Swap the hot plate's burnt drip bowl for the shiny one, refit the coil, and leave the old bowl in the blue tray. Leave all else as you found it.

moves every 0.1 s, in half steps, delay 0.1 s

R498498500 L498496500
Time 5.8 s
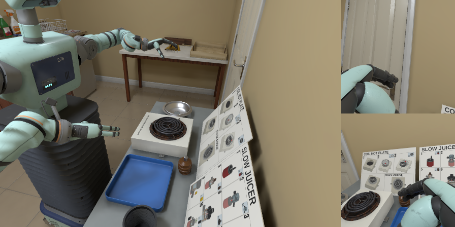C533 R448597371516558580598500480081t513490603i518589604m503590605e357610320 L501562488576545454436542435081t513510603i518411604m503411605e424560561

B503499506
B509498520
B515497535
B517496539
B514496531
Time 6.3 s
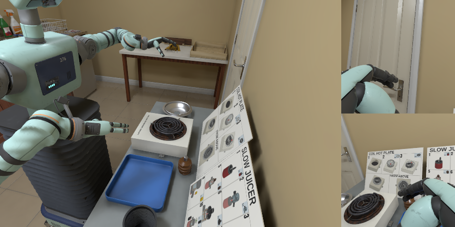C533 R456596375510558581599500487081t513490603i518589604m503590605e368610318 L501562496579545459441542431081t513510603i518411604m503411605e420559562

B507498515
hold
hold
hold
hold
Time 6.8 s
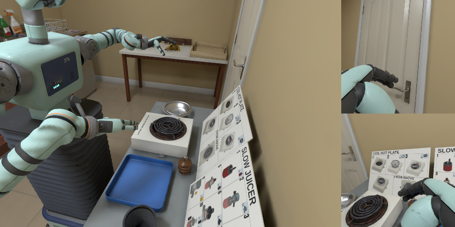C533 R461596378507558581600500492081t513490603i518589604m503590605e378610316 L500562500581545463444542428081t513510603i518411604m503411605e416560564

hold
R502498498
hold
hold
hold
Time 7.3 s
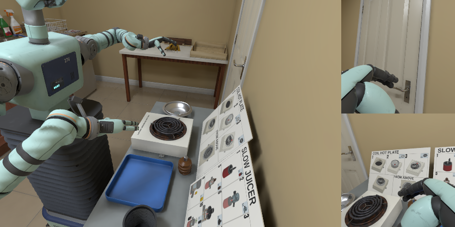C533 R462596377507558581600500492081t513490603i518589604m503590605e378610316 L501562499581545463444542428081t513510603i518411604m503411605e416559564

hold
Lt500503499i500496498m500498499
Lt500510495i500489494m500493496
Lt498515491i500484490m500487492
Lt500517488i500482488m500486491
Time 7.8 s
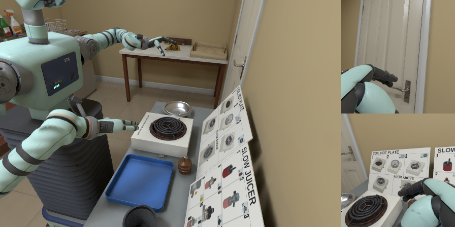C533 R462596377507558581600500492081t513490603i518589604m503590605e378610316 L501562499581545463444542428081t513516601i518407602m503407603e416559564

Lt500512490i500487490m500486490
Li500491491m500490492
Li500495494m500494495
Li500495494
R498496500502500500500t500502501i500498501m500497500 L498498502t500498502i500508506m500503503
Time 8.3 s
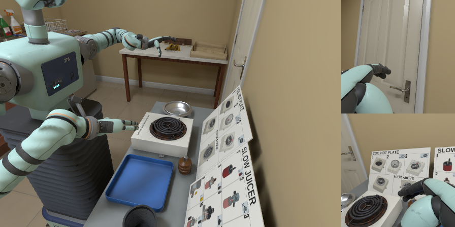C533 R461596377507558581600500491081t513490603i518589604m503590605e378610316 L501562500581545463444541428081t512531590i518390590m503389591e416559564

R501496504508500501500t500505501i500497501m500498500 L501502506497498504500t500492506i500507505m500509507
R503496510519498504500t500521504i499487503m500493501 L506510513491496509500t500491508i500508506m500506505e504522497
R506496515536498509500t500503501i500498501m500499500 L516524526484492516500t500497503i500505503m500505504e506552497
R511494521548498512500t500497500m500499500 L523540535479490525500m500504503e505564495
R513492524554496515500 L523552535484494530500t500501499
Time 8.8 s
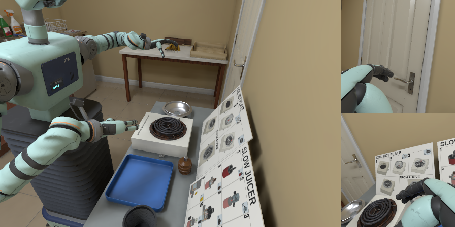C533 R463595381503536593599508494074t513498606i518584606m503586606e379617323 L505569505577551461443526422081t512524596i518400597m503397598e417569563

R513492524559496518500 L518558532490498534500t500498500
R511492521559496518500 L513560524499506536500t500498501
R511490519557496521500t500499500e509544569 L508558517507514535500t500496502i500504502m500502501
R515492518557496523500 L503554510512522533500t500499501i501500500m500500499
R514492516555496523500 L499548504516528528500i500499500m500499500
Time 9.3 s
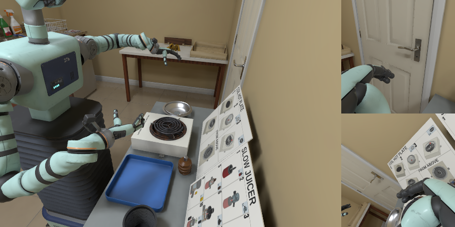C533 R467592387497481598596527508080t513493604i518584606m503586606e381629341 L508587511552573456431506427081t512521597i518402599m503401599e416567564

R514492514554494525500 L496540501517530522500i500498499
R514494512554494527500 L494534497517532518500
R516494512554494527500 L494530497518534516500
R515494510554492529500e500514546 L491528495520536512500m500501500
R515496510554492529500e495506521 L491524495519536510500
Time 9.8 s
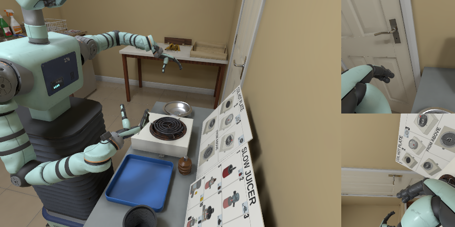C533 R472589390502438578587540530079t513493604i518584606m503586606e382634355 L506597510527587458413503450081t512522597i518400598m503399599e416564564

R517498510553492531500e493502507 L491522495519536508500
R517500508551492532500e494502503 L491520493519538506500
R517502508551492532500e496502503 L491518493517538504500
R519504508551490534500e498500500 L491516495516538502500
R519504508551490534500e499502508 L491516495518538500500
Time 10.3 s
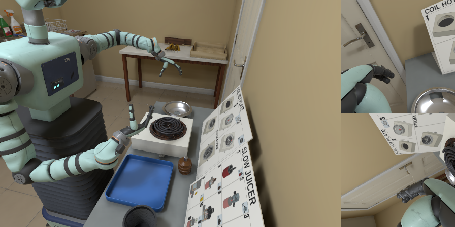C533 R479589392523409535568541561079t513493604i518584606m503586606e380635358 L504605509507595469401504489081t512522597i518400598m503400599e417563564

R519506510549490534500e497506527 L493516495518538498500
R519506510549488536500e499508534 L494514497516538496500
R517506510549488536500e498506533 L494512497515538494500
R517510510547488536500e498504529 L493510495515538494500
R520512512547488536500e501502522 L493510495515538492500
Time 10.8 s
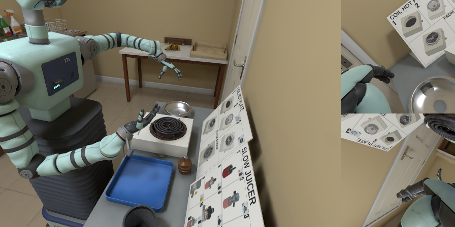C533 R486592393552415497548526584079t513493604i518584606m503586606e379637366 L503610509502598483404507526081t512522597i518400598m503400599e418566563

R520512512547488538500e504500512 L496510497517538492500
R518512514545488538500 L497510496517538490500
R518514516545488538500 L497508496515538488500
R518516516546488540500 L497508496515538488500
R518516518544488541500 L497508496514538486500
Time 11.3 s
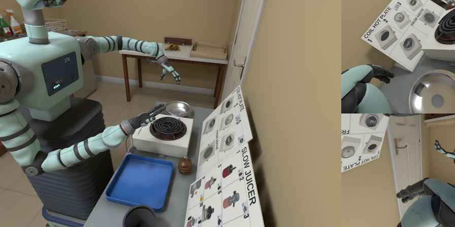C533 R493598397580448472533500594079t513493604i518584606m503586606e381637367 L503613509508600496421509560081t512522597i518400598m503400599e418572562

R517518520544488541500 L499506496514536486500
R515518520544488543500 L501506496514536484500e503532494
R515518520542488543500 L501506496512536482500
R515518524540488545500 L501504496512536482500
R512520527540488545500 L501504496514536482500
